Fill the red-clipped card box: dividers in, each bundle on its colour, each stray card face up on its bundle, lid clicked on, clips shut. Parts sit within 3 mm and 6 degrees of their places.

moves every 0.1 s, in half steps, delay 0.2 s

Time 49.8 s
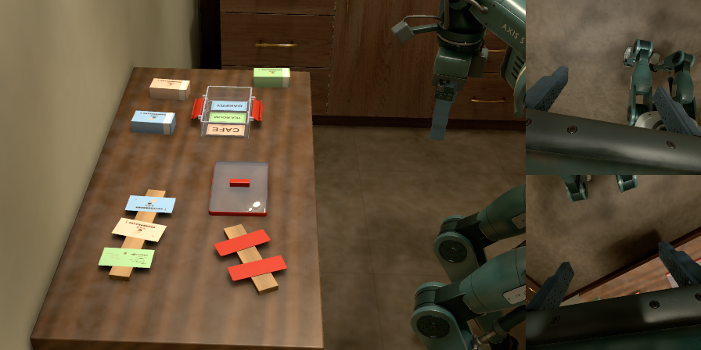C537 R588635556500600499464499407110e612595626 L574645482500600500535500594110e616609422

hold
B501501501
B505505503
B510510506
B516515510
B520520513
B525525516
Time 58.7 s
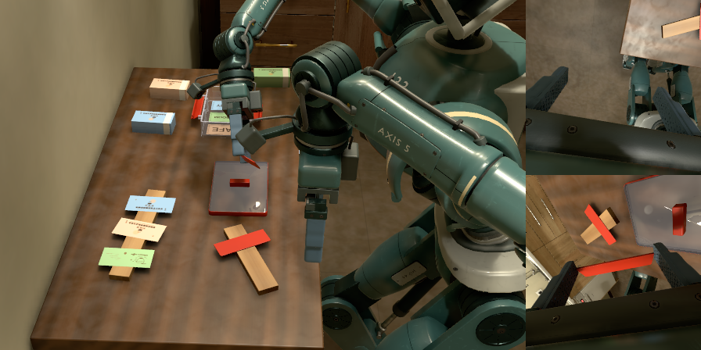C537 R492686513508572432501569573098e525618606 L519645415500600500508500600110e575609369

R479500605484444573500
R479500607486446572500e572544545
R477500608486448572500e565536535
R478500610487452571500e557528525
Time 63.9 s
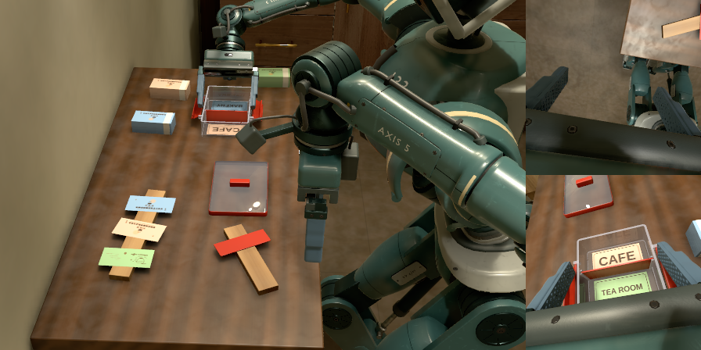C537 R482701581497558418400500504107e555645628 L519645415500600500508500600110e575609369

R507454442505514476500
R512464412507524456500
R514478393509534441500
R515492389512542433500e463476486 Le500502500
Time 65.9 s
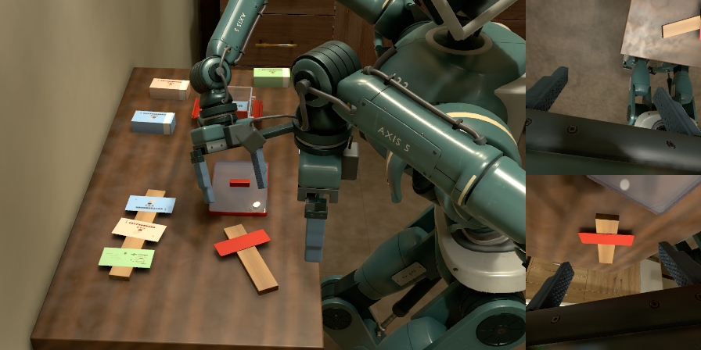C537 R491694489524581447580515558110e510609574 L519645415500600500508500600110e575609369

R503520486504510494500
hold
R500500500
hold
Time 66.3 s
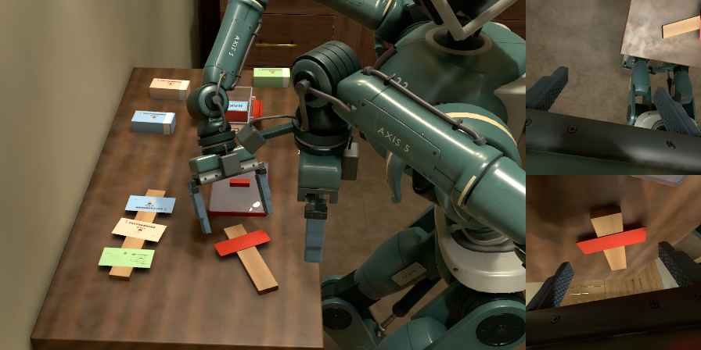C537 R492701480526582449589500545110e507611562 L519645415500600500508500600110e575609369

R500502500
R501516502500498500500
R499532503
R497538503500498500500
R496536502
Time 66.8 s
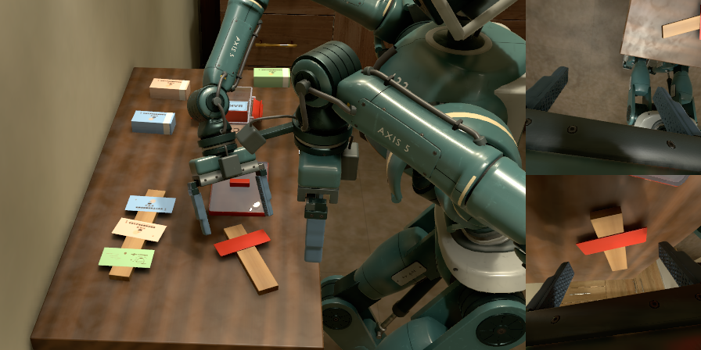C537 R492702480526582449589500545110e507612562 L519645415500600500508500600110e575609369

R500528500
R500520500
R500510500
hold
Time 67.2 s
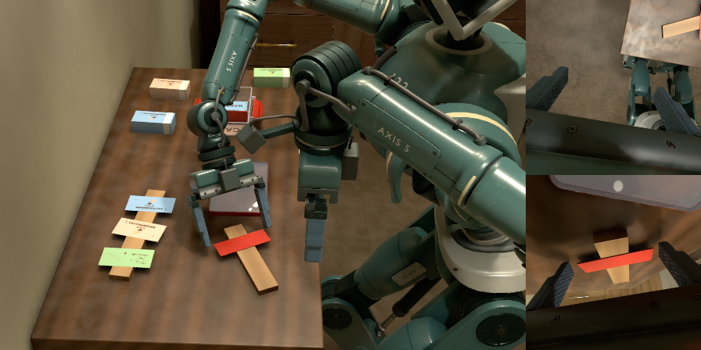C537 R492709481526582449589500546110e505617561 L519645415500600500508500600110e575609369

hold
hold
R500500500498500501486
hold
hold
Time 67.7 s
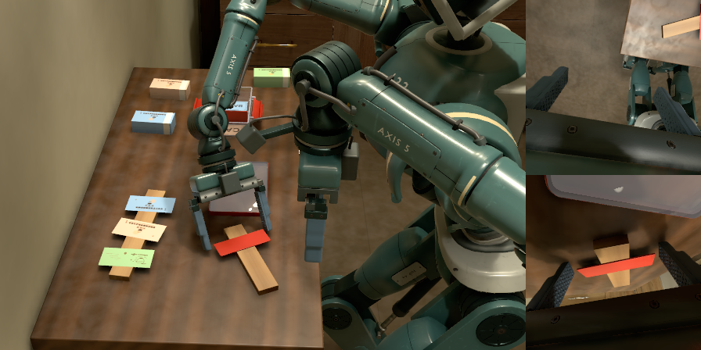C537 R492711481526582449589500546110e504618561 L519645415500600500508500600110e575609369

hold
hold
hold
R500478509500498500500
R498454521497494503500
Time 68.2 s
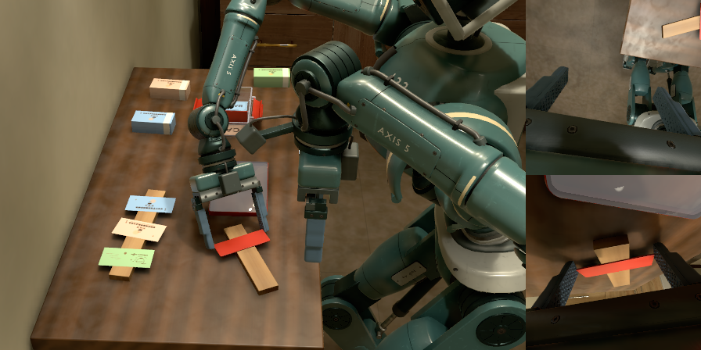C537 R492711481526582448589501546098e504618562 L519645415500600500508500600110e575609369

R496426537491482515500
R495410553483468527500
R495412572477458536500
R493430588473452543500
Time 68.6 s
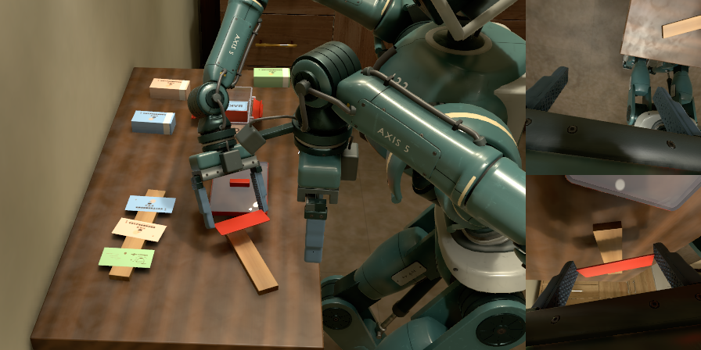C537 R491699486524581447584509553098e507613567 L519645415500600500508500600110e575609369

R491458600473446547500
R489480605474444551500
R488494608474442555500e561548615
R489498605473442558500e567554604
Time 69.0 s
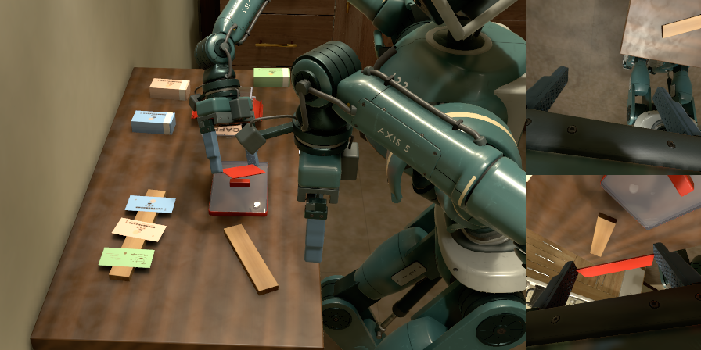C537 R489687506518578441552543574098e517610591 L519645415500600500508500600110e575609369

R491500604474442561500
R489500605476442565500
R487500606477444567500
R487500606478444569500
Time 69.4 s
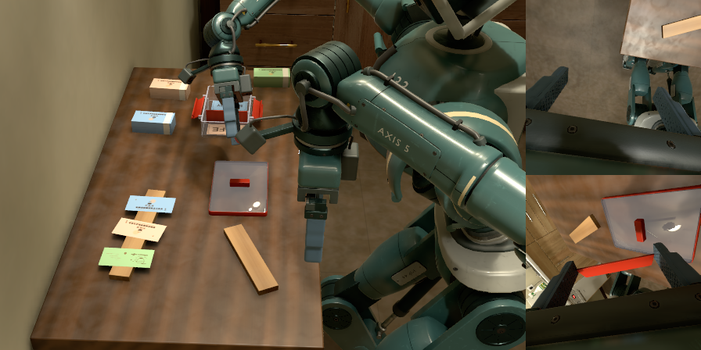C537 R488686528511574434496567574098e531622613 L519645415500600500508500600110e575609369

R487500606480446570500
R486500607483448571500
R486500609485450570500e556524523
R487500610487454569500e545520517
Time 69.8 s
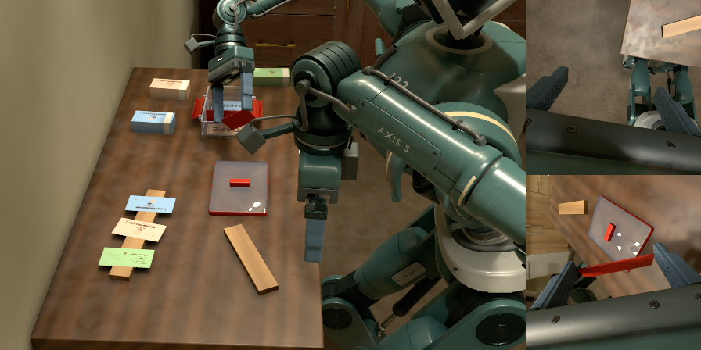C537 R486686551504568427438559552098e548634625 L519645415500600500508500600110e575609369

R486498613488458568500e536518513
R486502613491460563500e526514508
R486510609494466555500e512510503
R487516595496474545500
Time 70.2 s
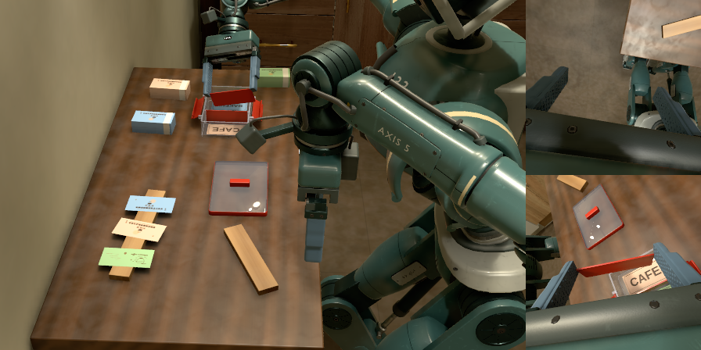C537 R484686575497562421405523522098e558639629 L519645415500600500508500600110e575609369

R491524569497482532500
R494526542498488521500
R496518517
hold
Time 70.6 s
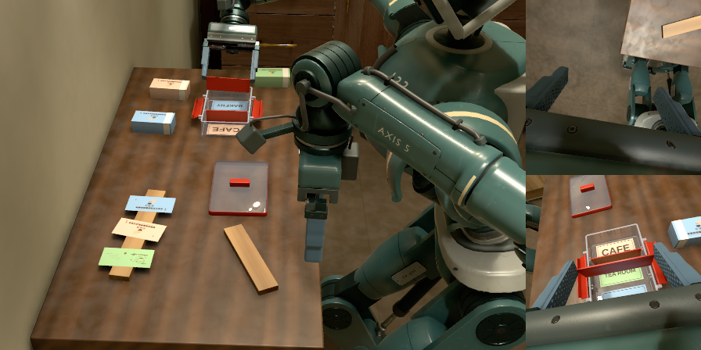C537 R482690593493558419400495505098e560641629 L519645415500600500508500600110e575609369

hold
R500502500
R502506499
R503510501
R503510501
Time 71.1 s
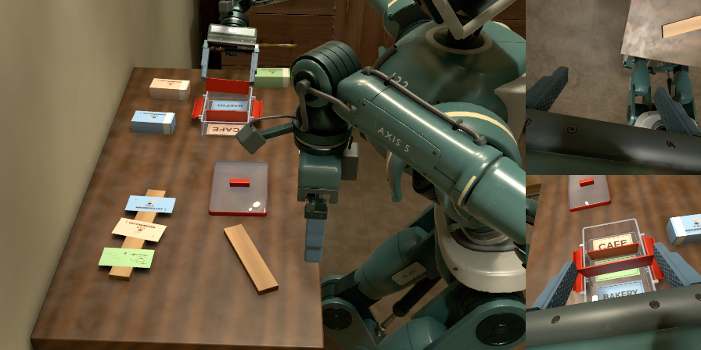C537 R482692594493558419400493503098e559642629 L519645415500600500508500600110e575609369

R500510500
R500510500
R500508500
R500506500
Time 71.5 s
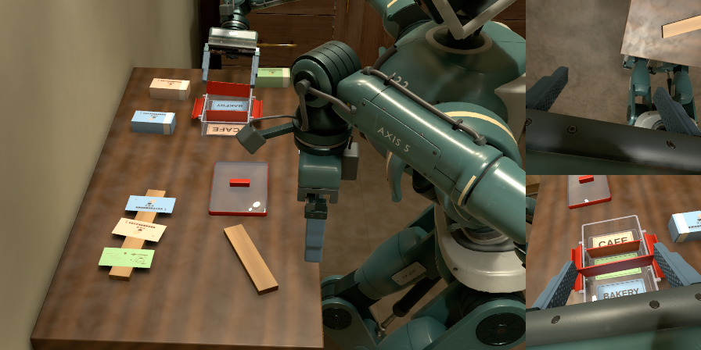C537 R482694594493558419400493503098e559642629 L519645415500600500508500600110e575609369

R502504499
R504504500
R504504500502500499500
R503504501500500496500
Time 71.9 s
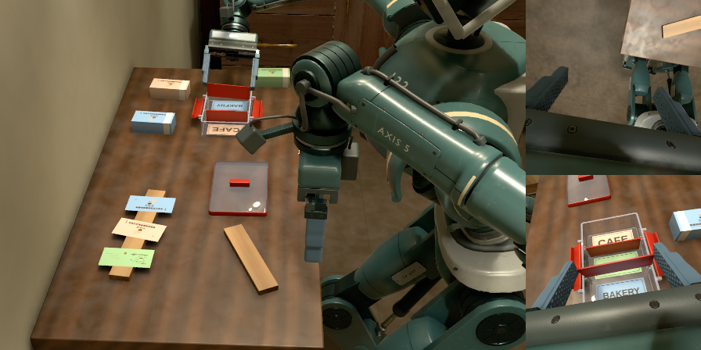C537 R483695594493558419400493503098e558643629 L519645415500600500508500600110e575609369

R498504501500500491500
R497508499500500491500
R497510499501500493500
R498512501500500496500
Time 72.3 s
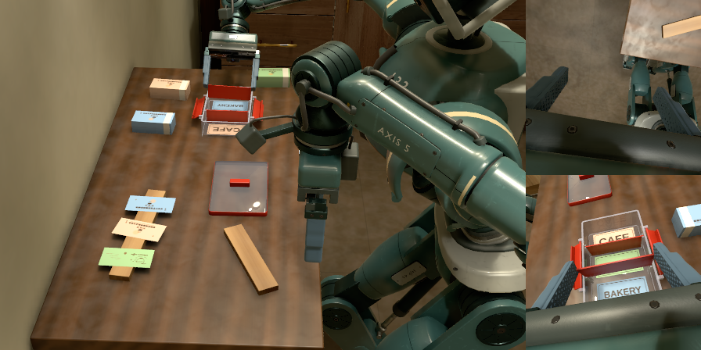C537 R483696594495558419400497504098e558643629 L519645415500600500508500600110e575609369

R498510501
R500510500
R500510500
R500512500
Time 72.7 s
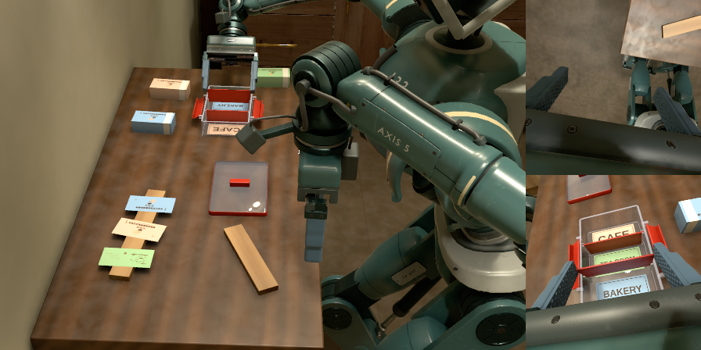C537 R483698594497559419400500504098e556643628 L519645415500600500508500600110e575609369

R500512500
R500508500
hold
hold
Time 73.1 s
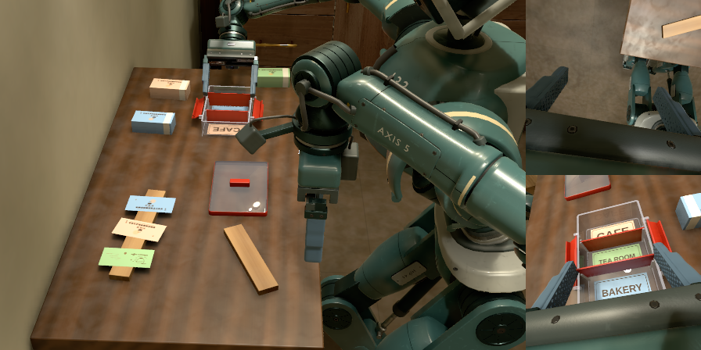C537 R483701594497559419400500504098e555644628 L519645415500600500508500600110e575609369

R500502500500500500509
hold
hold
hold
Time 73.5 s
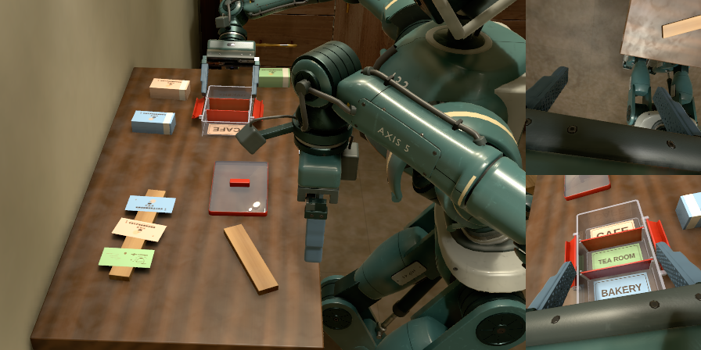C537 R483701594497559419400500504107e555644628 L519645415500600500508500600110e575609369

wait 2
R492480497501498502460
R481460491505494507460
R455456478519480524462
R434464468536462543500e449470479
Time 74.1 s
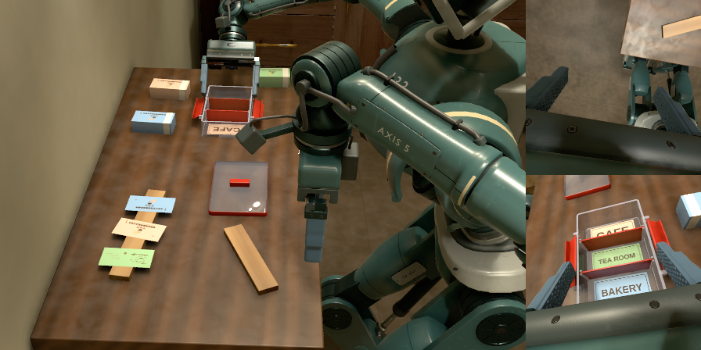C537 R482700594497559419400500503101e555644628 L519645415500600500508500600110e575609369

R423478464547446553500e433466471
R426490465552436554500e429466463
R428500466554430548500
R429500468553426542500
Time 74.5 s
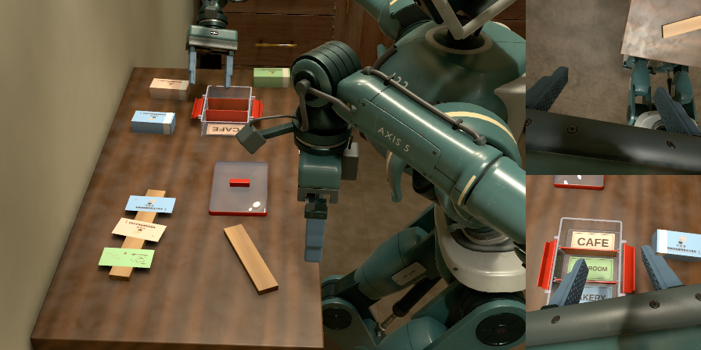C537 R470692588498575434406477476065e546639624 L519645415500600500508500600110e575609369

R427502469552422534500
R426504467551420528500
R429508468547424519500
R434510470540436511500e428486411
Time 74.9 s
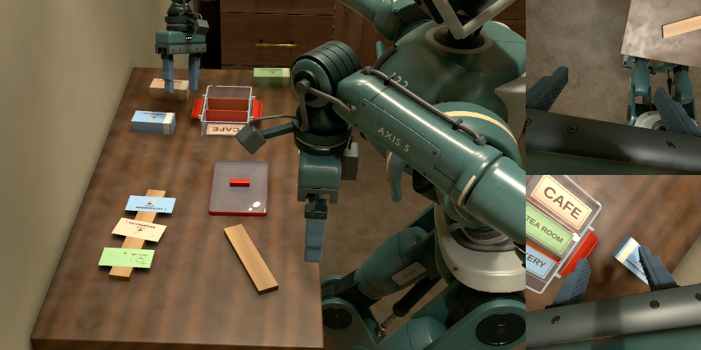C537 R455692582500594467442473423063e529633614 L519645415500600500508500600110e575609369

R449518479528454505500
R466520487519472503500
R485516496510488502500
R495506498503496501500
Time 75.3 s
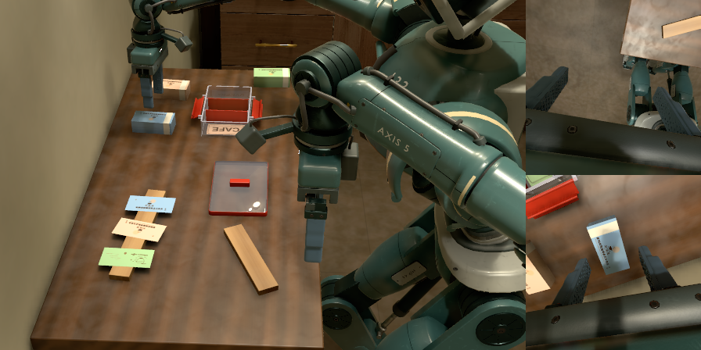C537 R441694576501600496486496401063e514631596 L519645415500600500508500600110e575609369

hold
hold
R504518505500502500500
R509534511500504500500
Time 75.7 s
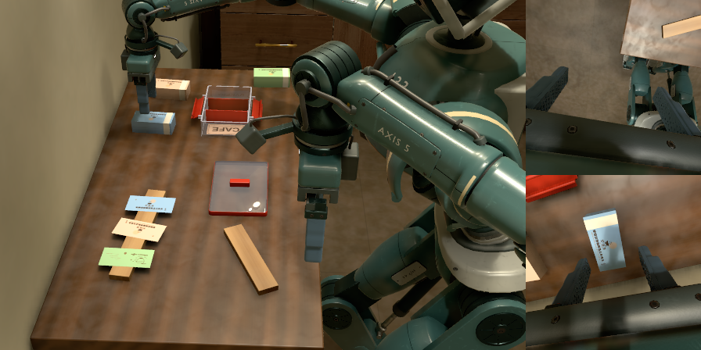C537 R439696575500600500492500400063e512632593 L519645415500600500508500600110e575609369

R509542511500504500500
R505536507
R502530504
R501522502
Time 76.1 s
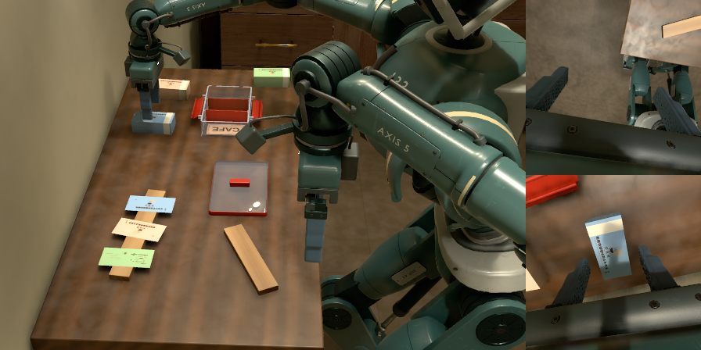C537 R440702577500600500490500400063e513634595 L519645415500600500508500600110e575609369

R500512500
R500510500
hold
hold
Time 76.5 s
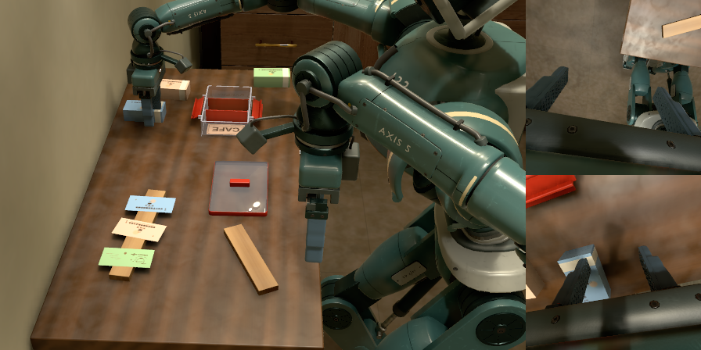C537 R441705577500600500490500401063e512636595 L519645415500600500508500600110e575609369

R497492508499500503500
R490474517499500507500
R477462538499498527500
R470464552500494546500
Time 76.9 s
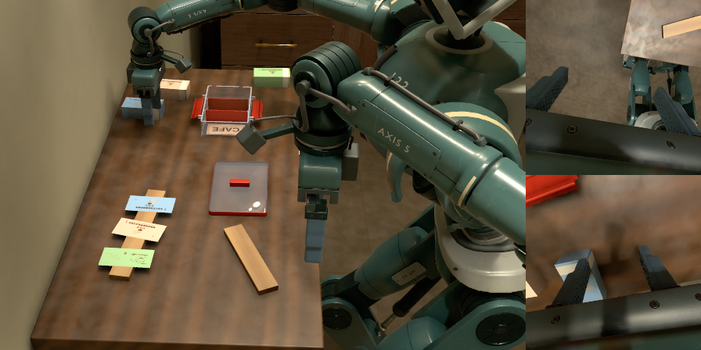C537 R440704578499600501490501401063e513635595 L519645415500600500508500600110e575609369

R473476549501494543500
R480486535499496529500
R488492516499498513500
R496496506
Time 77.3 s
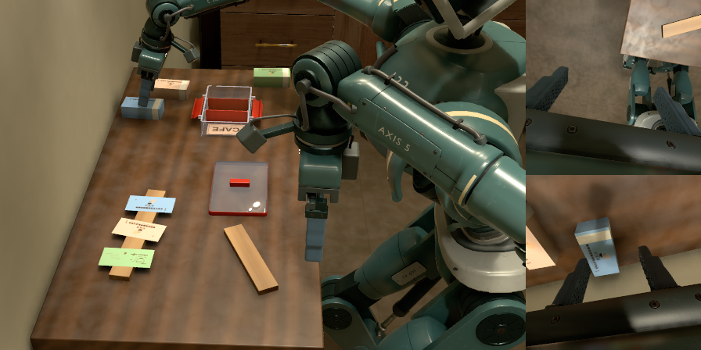C537 R435698588473596502493500400063e521632606 L519645415500600500508500600110e575609369

R500500500501500502500
hold
R500500500
hold
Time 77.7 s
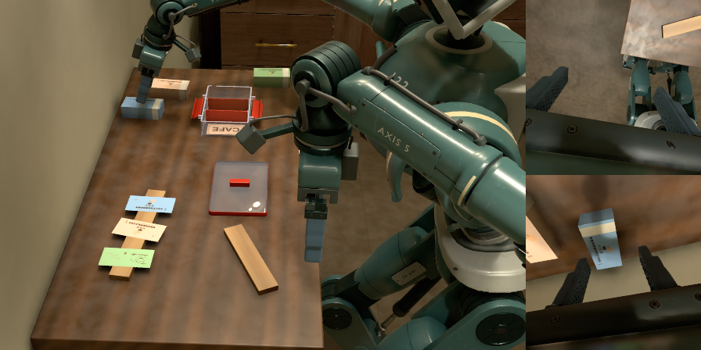C537 R434697589469595501494500400063e523632608 L519645415500600500508500600110e575609369

R494498507500504500500
R491496515500506500500
R490494517501506497500
R493494514501504497500
R495496509500504500500
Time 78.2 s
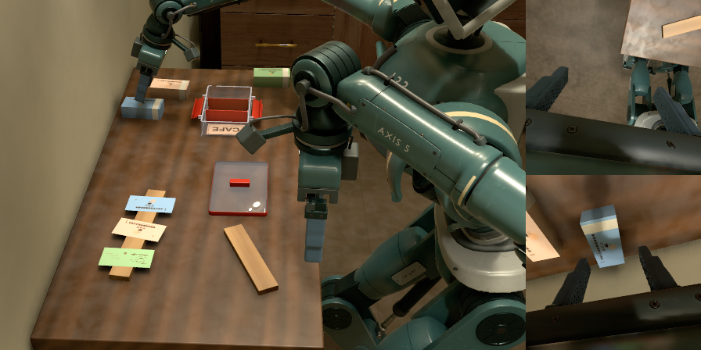C537 R433697591469595502492500400063e523632608 L519645415500600500508500600110e575609369

hold
hold
hold
R500518500
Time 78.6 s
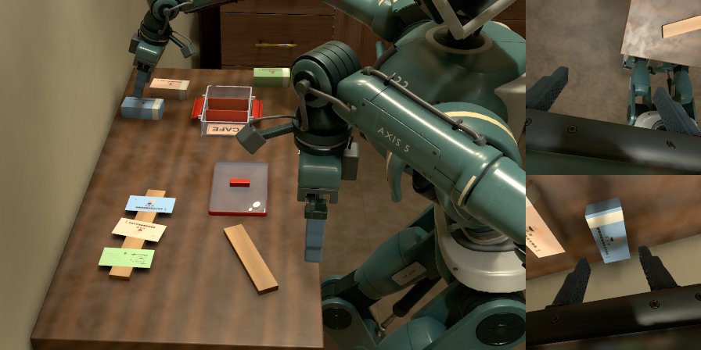C537 R432696593470595503489500401063e522632607 L519645415500600500508500600110e575609369

R500534500503498501500
R500542500e497512497
R500536500e497510497
R500528500e497508497
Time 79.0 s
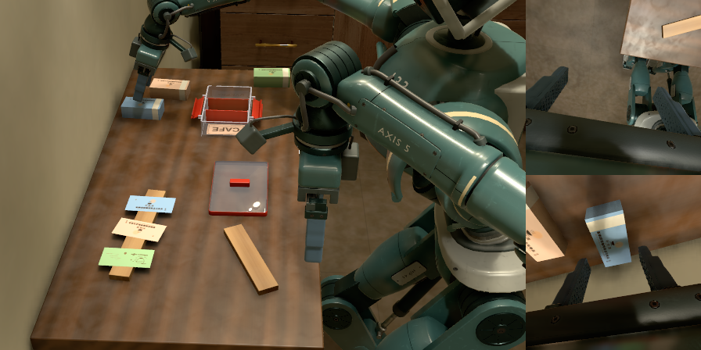C537 R432699593469595504489501401063e522634607 L519645415500600500508500600110e575609369

R500520500
R500512500
hold
hold
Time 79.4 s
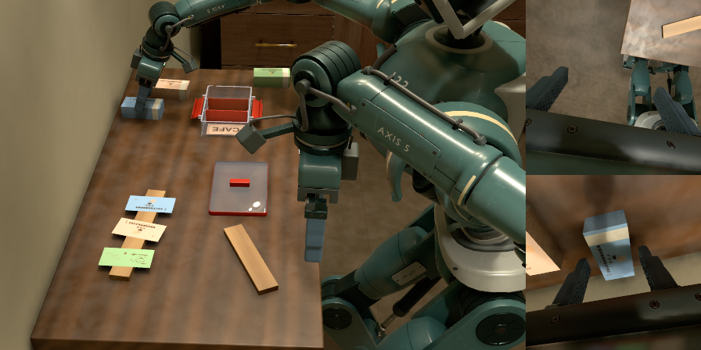C537 R432706593469595504490501401063e521636606 L519645415500600500508500600110e575609369

R500500500500500500479
hold
hold
hold
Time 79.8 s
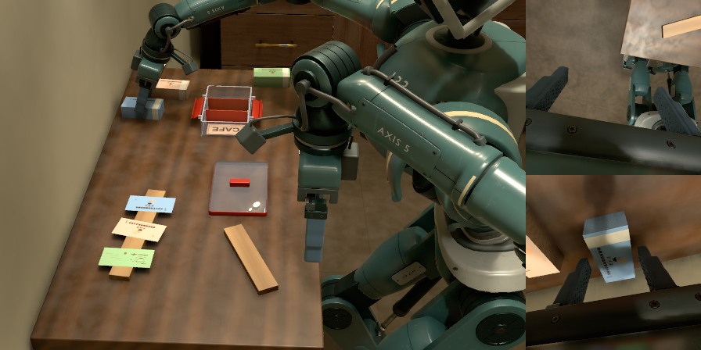C537 R432706593469595504490501401057e521636606 L519645415500600500508500600110e575609369

hold
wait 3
R509482500497502499500
R519462503497510497500
R529442507489540494500
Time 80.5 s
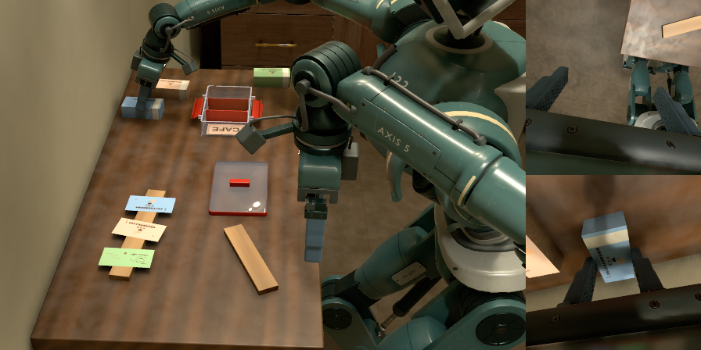C537 R432706593469595504490501401045e521636606 L519645415500600500508500600110e575609369

R538436507479572487500
R548442510475592483500
R551454511478600479500
R553470512482604479500e513474505
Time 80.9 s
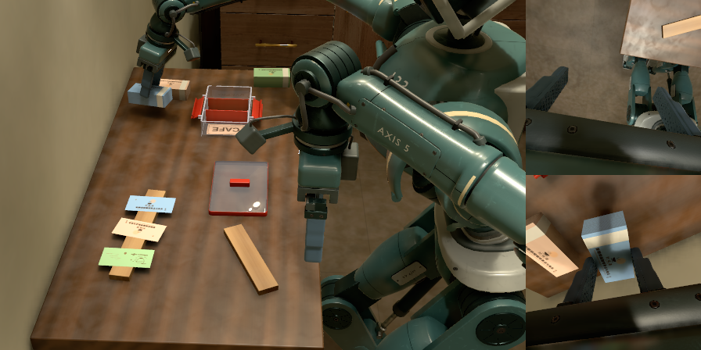C537 R438696594474597504463494407045e525631609 L519645415500600500508500600110e575609369

R555480511485606480500e514476507
R557490510489606481500
R555494511491606480500
R555498511497606479500
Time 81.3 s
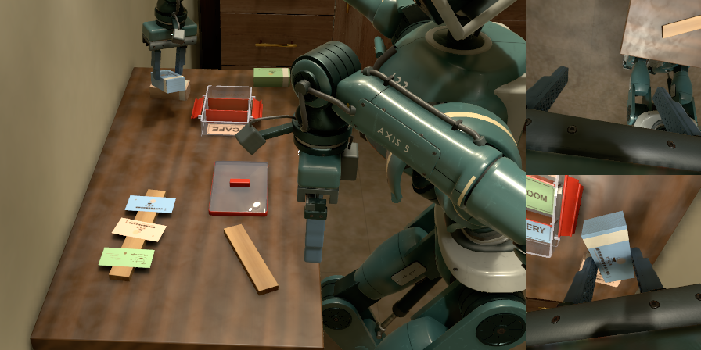C537 R449689596490599503410492458045e528626611 L519645415500600500508500600110e575609369

R555500511502608479500
R555502511506606480500e512490508
R557500510510606478500e514488507
R559502511515606478500e515490509
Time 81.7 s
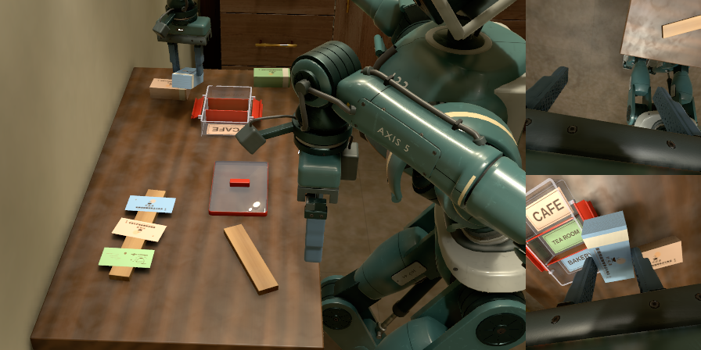C537 R461688598506600501406505533045e531624613 L519645415500600500508500600110e575609369

R562506512516606478500e521494513
R562512512520594480500e522502516
R559518511521582482500e522518521
R545522509516562486500
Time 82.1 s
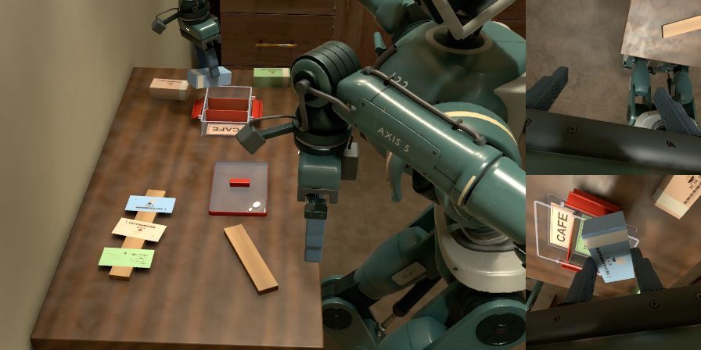C537 R473689600521598500456510589045e535622615 L519645415500600500508500600110e575609369

R527524506511540491500
R512516503507520495500
hold
hold
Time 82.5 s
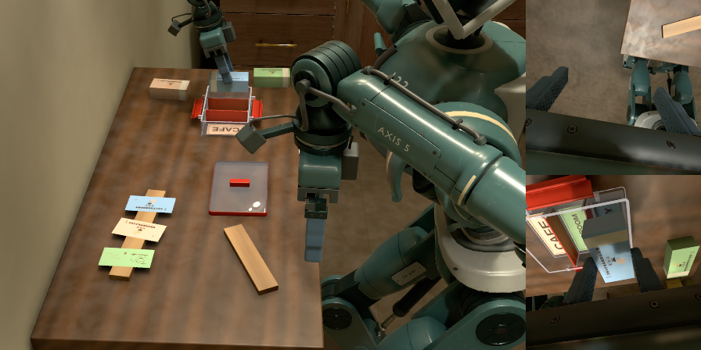C537 R483693602530595499502501600045e538625619 L519645415500600500508500600110e575609369

hold
R497510499
R495522498500498500500
R496528500
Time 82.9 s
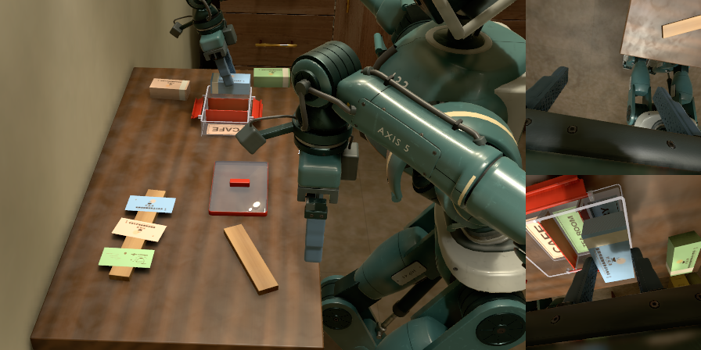C537 R483694602531595499505500600045e538626619 L519645415500600500508500600110e575609369

R498524501
R500518500
R500514500
R500508500
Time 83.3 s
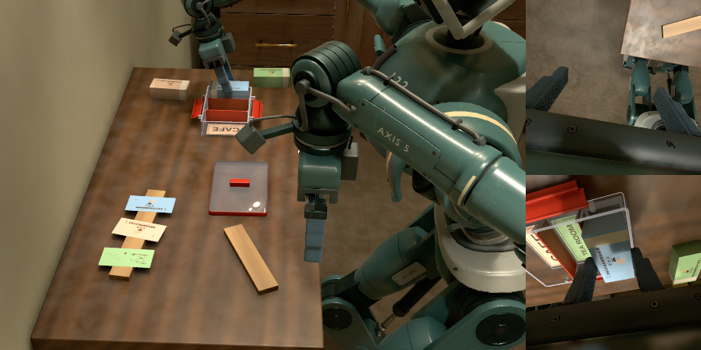C537 R482699602531595499504500600045e537627618 L519645415500600500508500600110e575609369

hold
R500500500
hold
R499500498500500500509
hold
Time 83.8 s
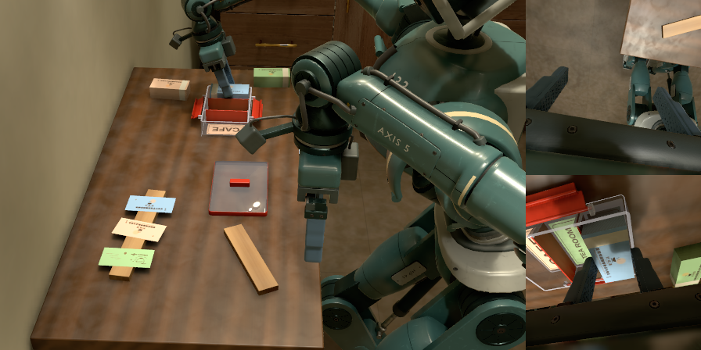C537 R482701602531595499504500600045e536628618 L519645415500600500508500600110e575609369

R500500500
hold
hold
R500500500
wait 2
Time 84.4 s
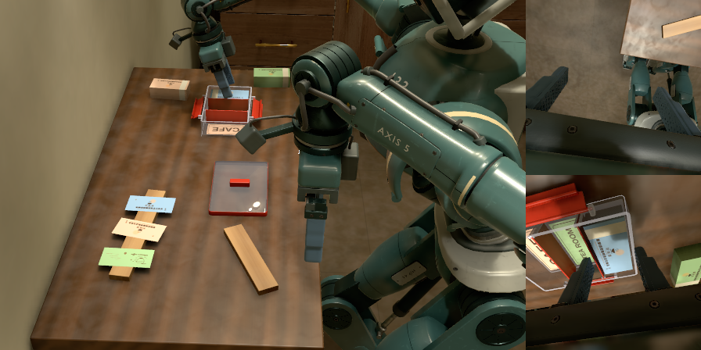C537 R482701602531595499504499600054e536628618 L519645415500600500508500600110e575609369

R506484508500500500509
R515472520499498503500
R537472545499498512500
R556484567498496521500e606524556
R567494584499496527500
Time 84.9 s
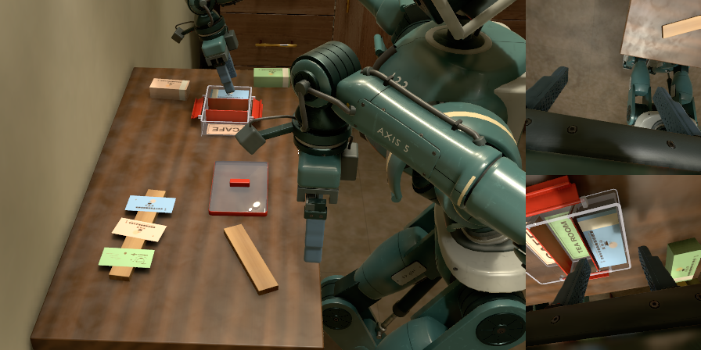C537 R484697605530596499503500600063e539627619 L519645415500600500508500600110e575609369

R568500586498496531500
R562502576499496529500
R553502566499496522500
R540502552500496515500
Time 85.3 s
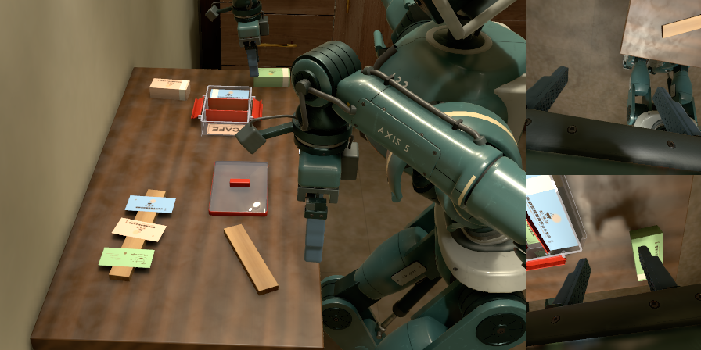C537 R499696622510600499500501600063e565635630 L519645415500600500508500600110e575609369

R527502536500498509500
R514502518
hold
hold
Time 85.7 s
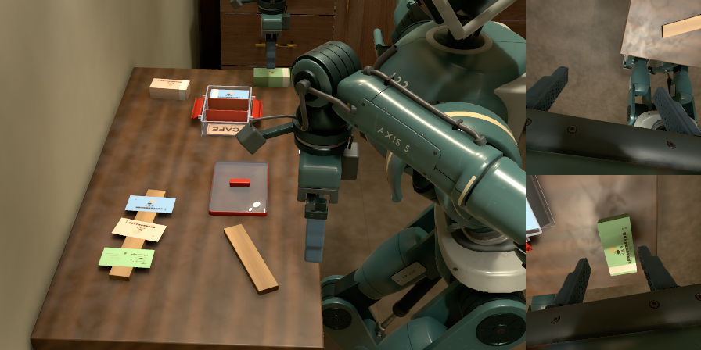C537 R507696632500600499498501600063e582643631 L519645415500600500508500600110e575609369

R503516503502502499500
R505532507
R505538507502502499500
R502534504502502499500
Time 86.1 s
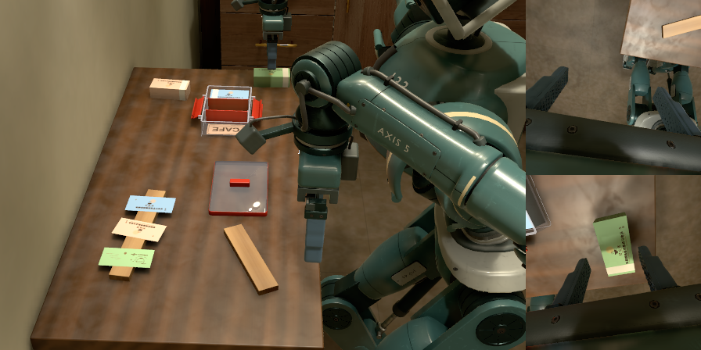C537 R508699632500600500499500600063e583643631 L519645415500600500508500600110e575609369

R503528501
R500520500
R500510500
hold
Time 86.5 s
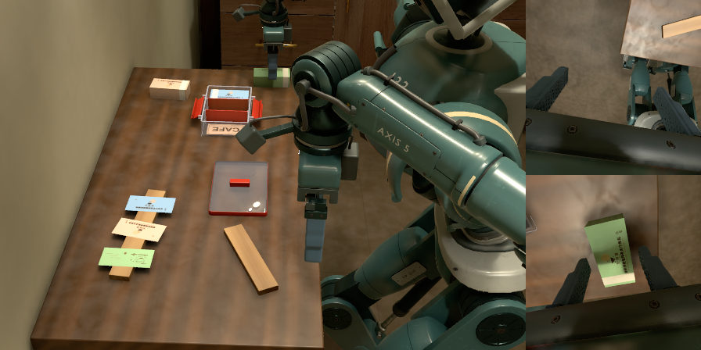C537 R508705633501600501500499600063e583643631 L519645415500600500508500600110e575609369

hold
R500500500500500500479
hold
hold
hold
